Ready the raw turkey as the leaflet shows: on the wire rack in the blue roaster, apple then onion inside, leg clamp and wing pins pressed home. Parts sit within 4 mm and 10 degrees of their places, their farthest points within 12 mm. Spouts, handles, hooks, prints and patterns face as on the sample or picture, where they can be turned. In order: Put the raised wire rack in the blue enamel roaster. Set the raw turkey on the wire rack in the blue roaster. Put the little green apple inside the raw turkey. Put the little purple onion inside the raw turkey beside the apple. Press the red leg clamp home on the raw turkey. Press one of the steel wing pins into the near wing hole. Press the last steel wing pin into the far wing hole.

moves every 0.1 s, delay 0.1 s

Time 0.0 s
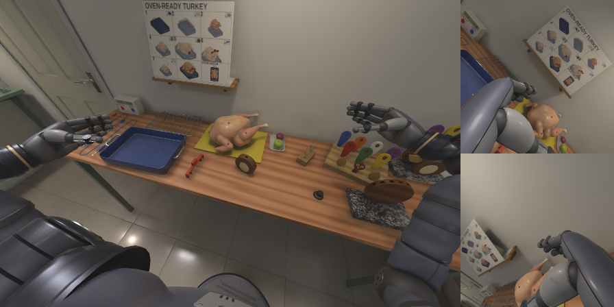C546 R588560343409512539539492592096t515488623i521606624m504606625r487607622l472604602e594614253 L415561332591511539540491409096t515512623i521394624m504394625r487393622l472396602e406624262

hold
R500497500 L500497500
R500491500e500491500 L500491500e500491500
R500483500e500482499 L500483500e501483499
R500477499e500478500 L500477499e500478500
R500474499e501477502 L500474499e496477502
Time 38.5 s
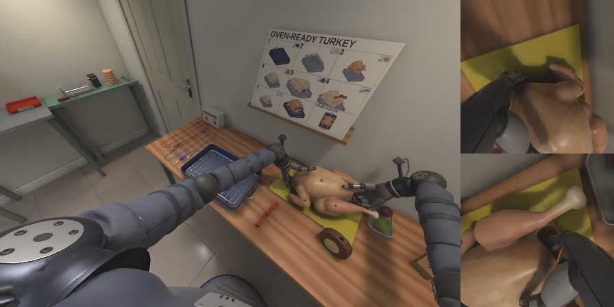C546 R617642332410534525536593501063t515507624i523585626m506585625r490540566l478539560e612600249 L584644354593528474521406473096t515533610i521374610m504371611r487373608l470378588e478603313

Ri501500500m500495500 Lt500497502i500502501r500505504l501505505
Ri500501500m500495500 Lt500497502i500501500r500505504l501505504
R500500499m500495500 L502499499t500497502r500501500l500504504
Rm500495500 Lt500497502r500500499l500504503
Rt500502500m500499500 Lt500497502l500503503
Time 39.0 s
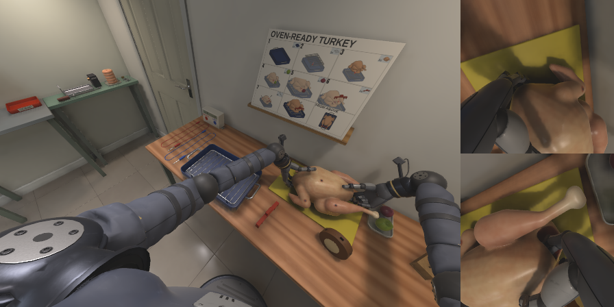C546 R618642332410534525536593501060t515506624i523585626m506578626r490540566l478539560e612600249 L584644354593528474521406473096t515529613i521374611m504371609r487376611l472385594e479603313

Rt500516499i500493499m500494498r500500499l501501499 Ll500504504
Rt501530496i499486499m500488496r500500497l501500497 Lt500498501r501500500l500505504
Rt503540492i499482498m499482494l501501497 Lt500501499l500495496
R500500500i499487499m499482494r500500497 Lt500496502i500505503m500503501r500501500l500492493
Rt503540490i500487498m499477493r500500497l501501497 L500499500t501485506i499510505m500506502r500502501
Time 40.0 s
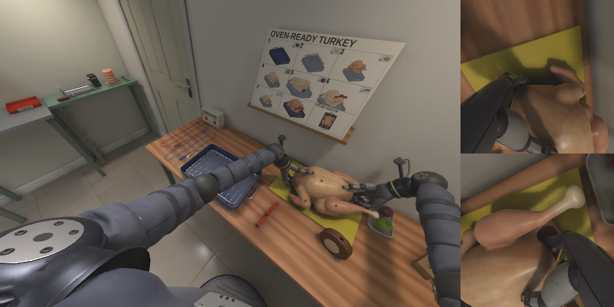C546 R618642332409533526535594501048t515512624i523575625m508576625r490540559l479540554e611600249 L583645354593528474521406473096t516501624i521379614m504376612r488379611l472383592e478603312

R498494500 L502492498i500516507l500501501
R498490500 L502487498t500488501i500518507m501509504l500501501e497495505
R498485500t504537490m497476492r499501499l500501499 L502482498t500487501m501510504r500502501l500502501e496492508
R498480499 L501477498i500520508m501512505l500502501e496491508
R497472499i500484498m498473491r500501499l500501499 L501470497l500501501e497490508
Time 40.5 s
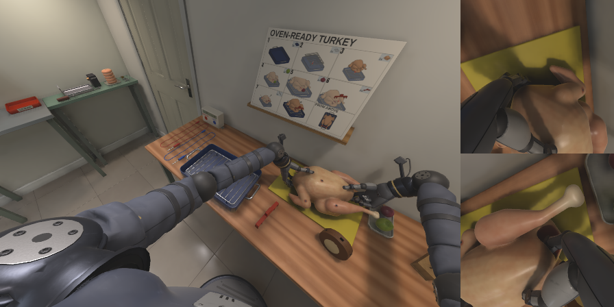C546 R617640331409533525534594500047t514515624i523578625m507578626r490541557l479541552e611599247 L583643353592528474521406474096t515498624i521379614m504375612r487379611l472386594e475601313

R496466499 L500462496i499520508r501503502
R497463499 L500462496t501494500i499518507l500501501
R497468500 L501468496t501501500i499516506m501510503
R497478500t507535491r499501500l500501500 L502478497t500507499i499512505m501507503
Lt500512498i500509504m501505502r500501501
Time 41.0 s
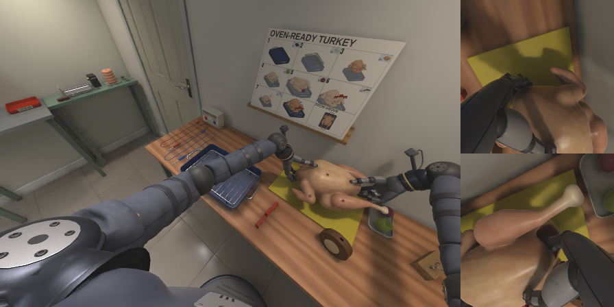C546 R618628331409533526534594500047t513515624i523578625m508578626r490542556l478541551e613597247 L583631353593528474521406474096t516497624i521381615m504377614r488380613l472387596e474598317

Lt500514496i500506503m501503501
L501492496t500509497r500500501
Lt500503499r500502501
Lt500499501i500510505m501507503
Lt500497501
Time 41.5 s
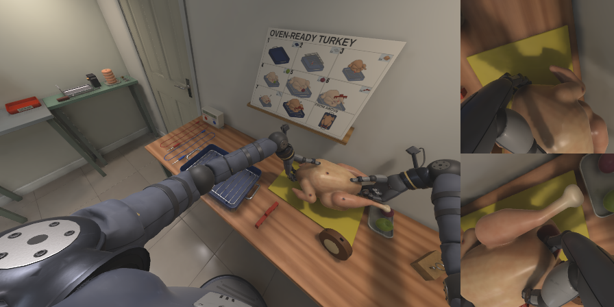C546 R617628331409533525534594500047t515516624i523578625m508578626r490543556l478542551e613597247 L583631353592528474521406474096t516510621i521377614m503373613r487377612l472387596e474599316

Lt500496501i500512505
Lt500496501m501509503
Rt506533491m497472490 Lt500496501i499513506
Lt500496501
Lt500495501i499513506m501509503
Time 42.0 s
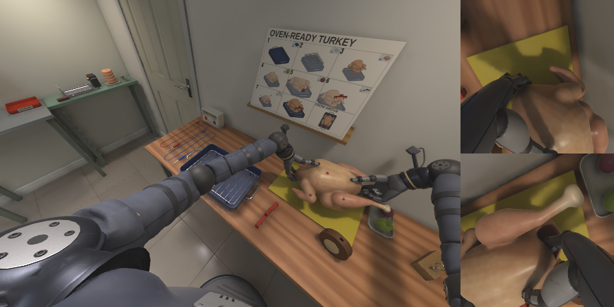C546 R617628331409533525534594500047t515516624i523578625m508578626r490543556l478542551e613597247 L583631353592528474521406474096t515505623i521378614m503374613r487378612l472387596e474599316

L500489497t500495501i500514506r501504502
Lt500495501
Lt500495500i500515506m501510503
Lt500495501i499516507
R494490498 L498488497t500495501m501510504r501504502
R482485497 L486483495t500494501i499517507m501511504
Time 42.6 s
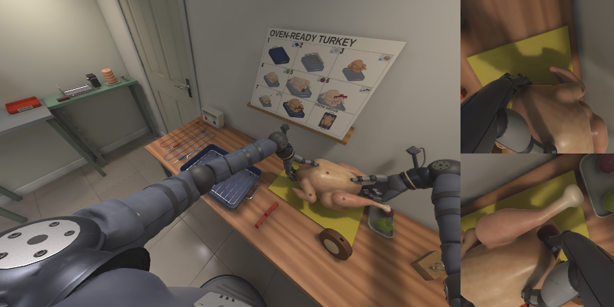C546 R617628331409533525534594500047t516516624i523578625m508578626r490543556l478542551e613597247 L583631353592528474521406474096t515499624i521378615m503375613r487379613l472387596e474599317

R468478495501501498500 L472477493501501499500t501493501
R454473493e498513486 L459472492t500492501i500518507m501511504r500504502l500501501
R446470493501501498500e501507485 L450466493501502498500
R442472495e499506490 L447467495
R442475497501501498500e494507498 L448471498502502499500r501504502
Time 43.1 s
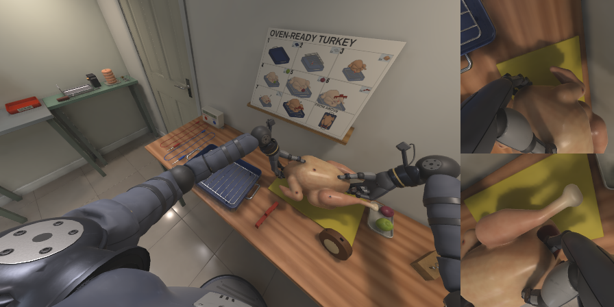C546 R596619329410533528534594500047t515516624i523578625m508578626r490543556l478542551e613603240 L561621352592527473520406474096t515496625i521379615m503375614r487379613l472388596e453602320

R443479500500502498500e490509505 L449476500501503499500t501498500i499515506m501510503
R443479502t507534490e487508511 L450477502501503499500t500504499i499512505m501508503r501503501
R442482503500501498500e485508515 L449479504501503499500t500511498i499510504m501507502
R441483505501502498500e483507519 L448480505t500511498i500509504m501506502r501502501
R441485507e480506522 L447482507501502499500t500507499
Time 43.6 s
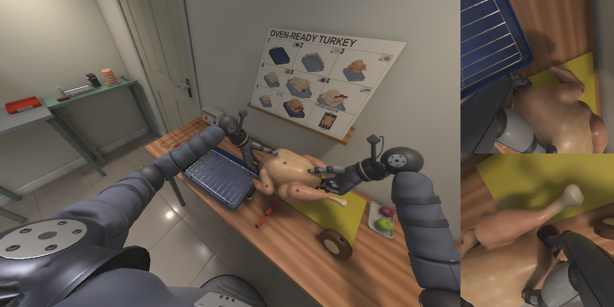C546 R566612331411533531534594498047t515516624i523578625m508578626r490543556l478542551e605609244 L533615355591527470519406473096t515504623i521378614m503374613r487378612l472388596e429601318

R442486508500501498500e477504526 L448487509501503499500t500502499i500511505m501508503r501503501
R442487510500502498500e475502527 L449489511t500498500i500513506m501509503
R443490511500502499500e473501527 L449489512501502499500t500497500
R443490512501502499500e472499528 L449488514502503499500t500496501i499514506m501510504
R443491513501502498500e476494529 L449490514t500496501r500503501
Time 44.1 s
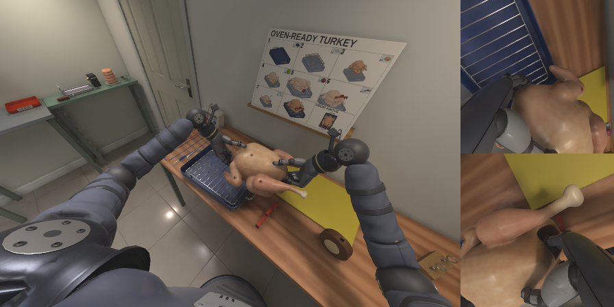C546 R536610338412533534534594497047t516516624i523578625m508578626r490543556l478542551e591612257 L504613363590527466518406473096t515504623i521377614m503373613r487378612l472388596e412596314

R443492514501502498500e486484530 L449491516501502499500t500496501i499515507m501510504
R445494516501502499500e485481531 L451493518501503499500t500496501m501511504
R448499519500502499500e474486529 L453496521501503499500t500495501i500516507r501502501
R451503523500502499500e465490527 L456500524501503499500t500495501
R456509527501502499500e463491524 L462506528t501495501i500517507m501511504
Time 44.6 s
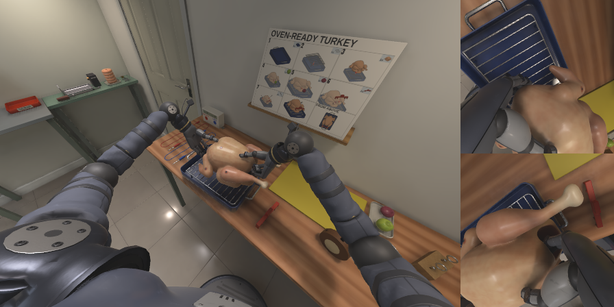C546 R508612349413534537534594495047t516516624i523578625m508578626r490543556l478542551e579606271 L477616375588527462517405472096t515499624i521378614m503374614r487378612l472388596e405590313

R463514529e471487522 L470512531502502499500t501495500m501512504r501503501
R474517524500501499500e484482519 L480515525t501494500i499518507
R484517516e493483515 L489515516501501500500t500493500
R493517505501501499500e496493507 L498514505501501500500t500492501i499519508
R498515498e497500501 L503512498t500491501m501513504
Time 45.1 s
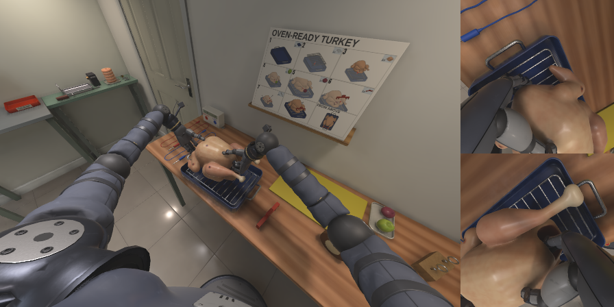C546 R496625361414533540534594494047t516516624i523578625m508578626r490543556l478542551e572601276 L465628388588527460516405472096t516497624i521378614m503374613r487378612l472388596e414588318

R499506495 L504504495t500490501i499520508
L503495495
Rt502535490i499483497m498477493
R498492498
R499493498 L503491496
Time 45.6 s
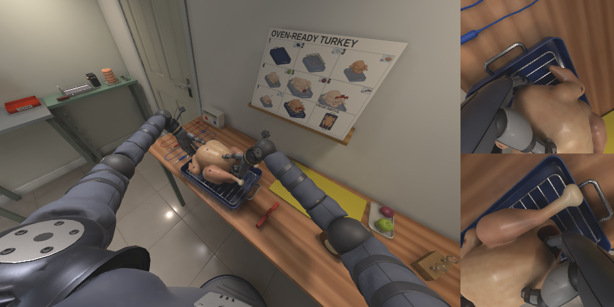C546 R496629361415533540534594495046t515517624i523578625m508578626r490543556l478542551e572602276 L465632388588527460516405472096t515496625i521378614m503374613r487378612l472388596e415590319

R499498497502499498500 L504496495503500499500
R500503496503499498500 L505501495504500498500
R500503496 L505502495504500499500
R499500496502500498500 L504499496
R499499496 L502497497
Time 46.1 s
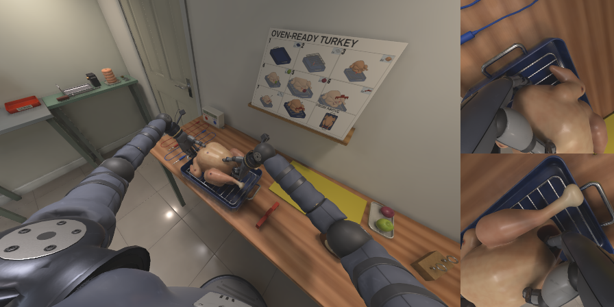C546 R497633361415533541535594497046t514517624i522579625m508579626r490543556l478542551e572604275 L466636388588527461515406468096t515496625i521378615m503375614r487379612l472388596e414592317

R500499496 L501498497
R500499496 Lt500489501
Lt498495501i499514506m501508503
Lt498501499i499511504m501506502r500499500
Rt502535490 Lt498507498i500507503m501504501
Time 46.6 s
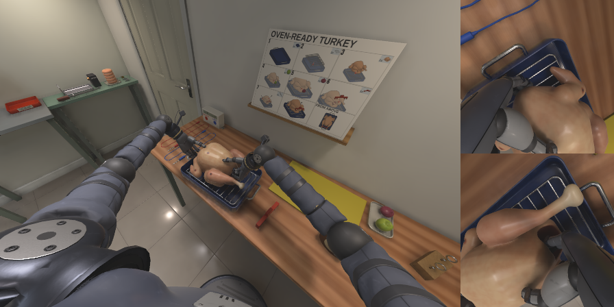C546 R497634361415532541535594498046t516516624i523578625m508578626r490543556l478542551e572605275 L465637389588527462515406468096t516498625i521381616m503377615r488380612l472388596e415592318

Rt501531492i500485498m498479494 Lt498512497i500505502m501502501r500498500
Rt500525494i500488499m498482495 Lt498513497i500504502r500499500
Rt499521496i500491499m498484496 Lt500510498i500506503m501504502
Rt499518497i500492500m498486497 Lt501504499i499508504m501505502r500502501
Rt499516498i501494500m499487497 Lt501500500m501506502
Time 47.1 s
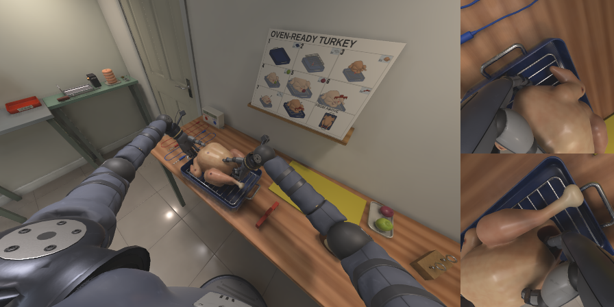C546 R497634362415533541535594498048t515515624i522578625m507578626r490543556l478542551e571605275 L466637389588528462515407468096t515512621i522379615m503375614r488379613l472388596e415592319

Rt499515498m499488497 Lt501497501i499509504
Rt499514498i501495499m499489497 Lt500496501i499509504m501506502
Rt498513498 Lt500498501
Ri501496500m499490498 Lt499500500
Rt498512499 Lt500501500i499508504
Lt500502499i499508503
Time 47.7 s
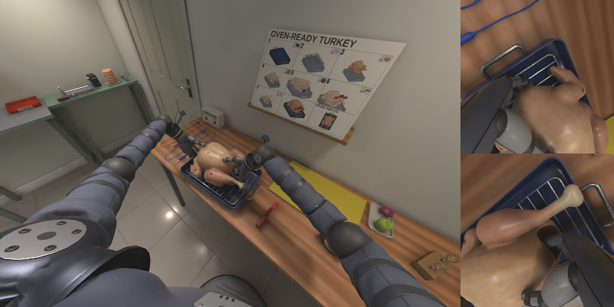C546 R497634362415533541535594498049t515514624i523579625m507578626r490543556l478542551e572605275 L466637389588528462515407467096t515510622i522380615m503376615r488380613l472388596e415592318

Rt498511499
Rm499490498
Lm501505502
R498499497 Li499507504
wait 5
R497501497t499506499i500498500m500495499 Lt500503499i499506502m500504501r500499500l500499499
Rt500499500i500499500m500499500 Lt500513495i499500498m500500498r500495497l499494494
Rt500499500i500502500m500502500 Lt499521489i499493493m501496495r500493495l498490490
Rt500498500i500503500m500503500 L500497498t499521488i499492493m501495495r500491492
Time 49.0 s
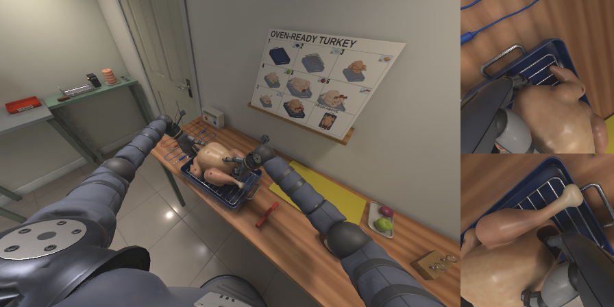C546 R496634362415533541535594498052t515512624i523579625m508579626r490543556l478542551e571605276 L466636389588528461515407467096t515522617i522376612m503373612r487376611l471383591e414592319

Rt499497500i500504500m500504500 Lt500513490i499493494m501496496l498492492
Rt500492500i500508500m499509499r500499502l500499501 Lm500497497
Rt500492500i501511500m498512499r501497503l501497504 Lt501502497i500499499m500499499
Rm499508499r500498506l500498504
R502502499t500498500i501502500m499502500l501498508 L500500500m500501501
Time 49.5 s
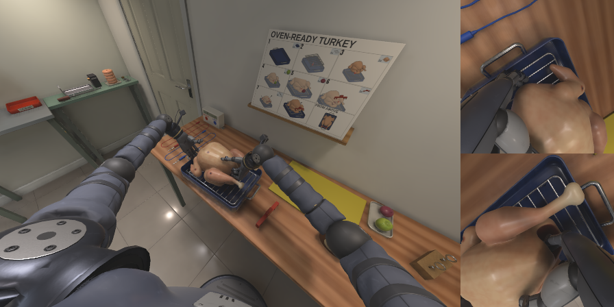C546 R496634362415534540536593498073t515504624i524592625m507592625r490540559l479540554e571605276 L466636389588528461515407467096t515536607i521370607m504369608r487369605l469375583e415592319

Ri500498500r500500503l500499508
R501501499r500500502l500500508 L501500499
Rm500499500r500500502 L500501499
Rr500500502 L500501500
Rr500500502l501500502
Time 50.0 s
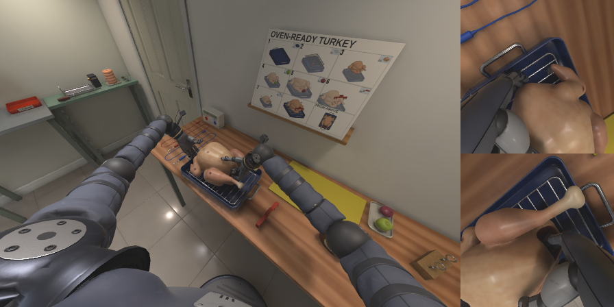C546 R496634362415534540536593498071t515503624i524590625m506590625r490540564l479539563e571605276 L466637389588528461515407467096t515536606i521370607m504370608r487369605l469375583e415592319

Rl501500502
Rr500500501
L499500499
Rl500500499
hold
R500499499l500500498 L500499500
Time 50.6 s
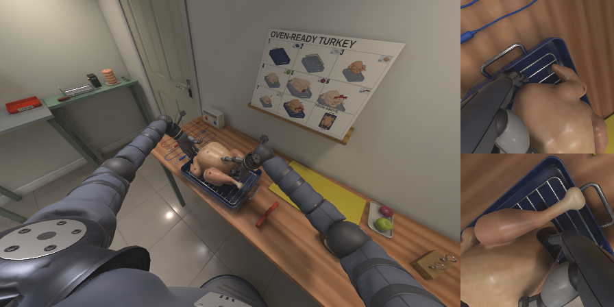C546 R496634362415534540536593498071t515503624i524590625m506590625r490540566l479539563e571605276 L466637389588528462515407467096t515536606i521370607m504370608r487369605l469375583e415592319

hold
Rl500500498
R500499500l500500498
Rl500500497
hold
R499499501498501501500 L504500501498502500500
R499499502497503501500 L507499503497504501500
R500500502 L505499503498503501500
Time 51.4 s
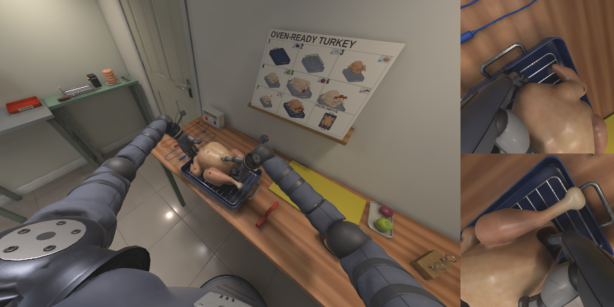C546 R496634362415534541535593496071t515503624i524590625m506590625r490540566l479539559e570604277 L467636389587527459514406469096t515536606i521370607m504370608r487369605l469375583e419591322

hold
L500499499
hold
hold
Rt500505500i500495500m500496500 Lt500497504i500504504m500505504r500504504l501503504
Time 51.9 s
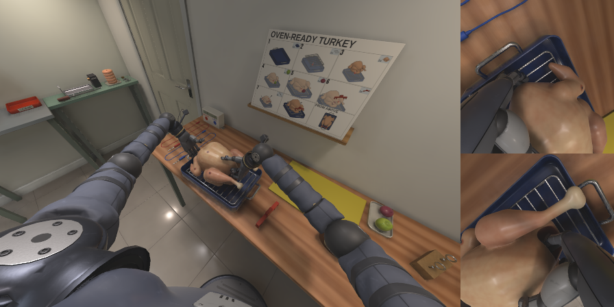C546 R496634362416534542535593495071t515503624i524590625m506590625r490540566l479539559e570604277 L468636390586527457515406470096t515536606i521370607m504369608r487369605l469375583e420590323

Rm500495500 Lt500496505i500505505r500505504l502504504
Rt500505500i500495500m500495500 Lt500496504i500505504m500501500r500505504l502503504
Rt500505500i500501500m500495500 Lt500496503i500507505r500505504l501503504
Rt501500500i500501500m500495500 Lt500497502i500502501m500499499r500505504
Rt500499500m500495500 Lt500497502r500505504l501504504
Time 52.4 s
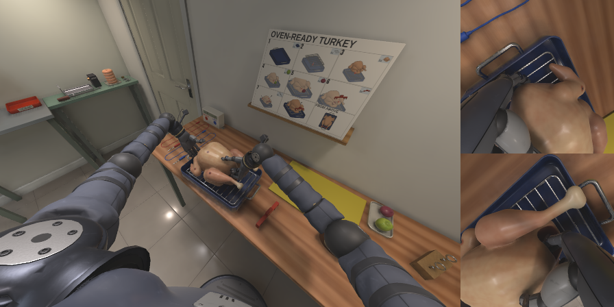C546 R496634362416534542535593495061t515508624i524586625m506584625r490540566l479539559e570604277 L467636390586527457515406470096t515531612i521374611m504371609r487376610l471379589e420590322

Rt500499500m500495500 Lr500500499l501504504
Rm500495500 Lt500498501r500499499l501504504
Rm500495500 Lt500498501l500504503
Rt500508500i500496500m500497499 Ll500505504
Rt501523498i499489500m500491497r500500498l500501498 Lt500498501l500505504
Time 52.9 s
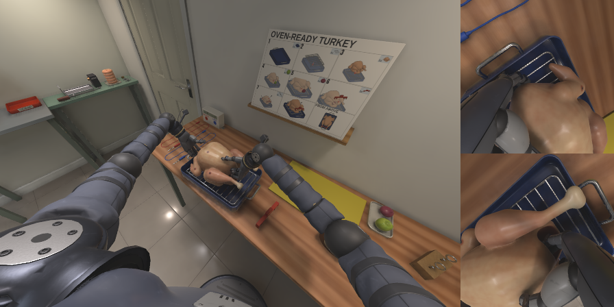C546 R496634362416534542535593494060t515507624i524587625m506578626r490540566l479539559e570604276 L467636389586527457515406470096t515528614i521374610m504370609r487375610l472386595e419590322

Rt502536494i499482499m499484495r500500497l501500497 Lt500501500m500501500l500498499
Rt503537491i499484498m499482494l501500497 Lt500497502i500505503m500503501r500502501l500494495
Rt503539490i500484498m499478493r500500497l501500497 Lt500486506i500510505m500506502r500503502
Ri500487498m499477493r500500497 Lt501473510i500516508m500509504r500504502
Rl500500498 Lt501473509i499517507r500504502
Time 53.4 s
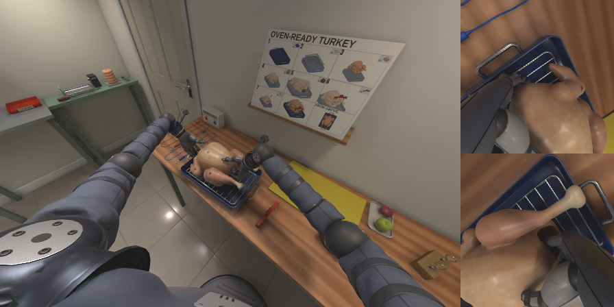C546 R496634362416533542534594495048t515513624i523577624m507577625r490540562l479539556e570605276 L467637389586527457515406470096t515520618i521376612m504373610r487376611l472382592e419590322

Rt504538489r500500497l500500498 Lt501479506i499516507m500507503r500504502
Lt500487502i499515506m500507502l500501501
Rr500501497l500501498 Li500515507m500507503
R499494499 L502491498t500489501i500517507m500508503r501502501l500502502
R499489499 L502486498t500488501i500518507m500509504r501503501l500502502
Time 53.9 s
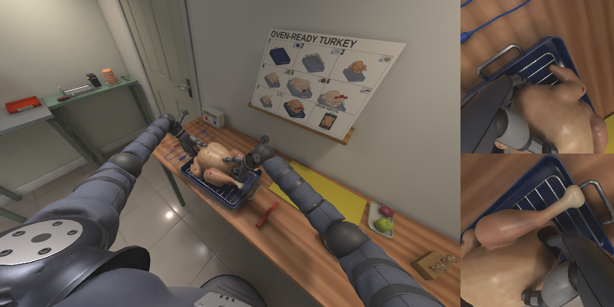C546 R497634362416533542535594495048t514514624i523577624m507577625r490540558l479540553e571605276 L467637389586527457515406470096t516500624i521379614m504375612r487379612l472383592e419590322

R499483499r500501499l500501499 L503482498t500489501i499520508m500511505r501504502l500503502
R499479498 L503478498t501488501i500519508m500511505r501503502
R498481497t506535490i500485498m498474491r499501499l500501499 L503480497l500501501
L502483496r501503502l500500501
Lt500498500i499516507m500509504
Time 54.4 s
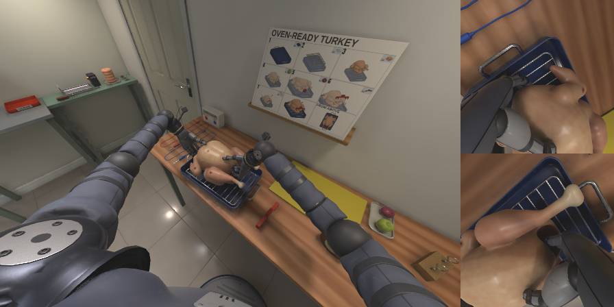C546 R497630361416534542534594494048t513516624i522579624m507579626r490542557l478541551e571604275 L467633389586527457515405471096t515495625i521379614m504375613r487379612l472386595e418589321

Rt507535490r500501499 Lt500505499i500513506m500508503
R498492500 L504492498t500511498i500511505m500506503
R497495500499499498500e498490508 L503496498500500499500t500513497i500509504m500506502
R497498500498499498500e498488510 L502503497499499499500t500509498i500510504
R498499500498499499500e499489509 L502504497499499499500t500503499i500511505
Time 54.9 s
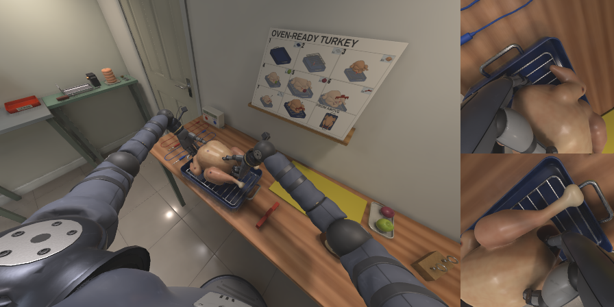C546 R497632362415534541535594493048t513516624i522579624m508579626r490542556l478541551e571602276 L466634389587526457515405472096t515505623i521378614m504374613r487378612l472386595e420589321

R498497499e500491507 L502501498t500499500i500512506m500508503
R500494497t508535490 L502498498t500496501i500513507m501509504l500501501
R501496497 L501499498t500495501i500513506
Lt500495501i499513505m500508503r500503501
L502497498t500495501i499512504m500507502r500502501l500501501
